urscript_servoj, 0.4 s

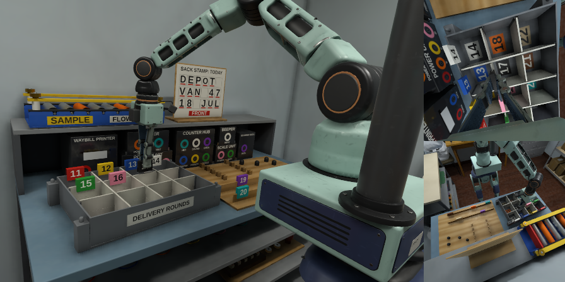R joints 8 51 37 89 -36 53 -52, 557 165 900, 0 0 -100, -100 -6 0, 11. Torso joints 391. Base. Camera -196 522 1171, 75 -62 -23, -62 -78 9
servoj([0.1333, 0.8898, 0.6526, 1.5570, -0.6314, 0.9176, -0.9003])
rq_move(235)
set_torso([0.391])
set_base([0.000, 0.000, 0.0000])

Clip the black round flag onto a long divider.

servoj([0.1264, 0.9071, 0.6394, 1.5616, -0.6416, 0.8950, -0.8932])
rq_move(255)
set_base([0.000, 0.000, -0.0001])
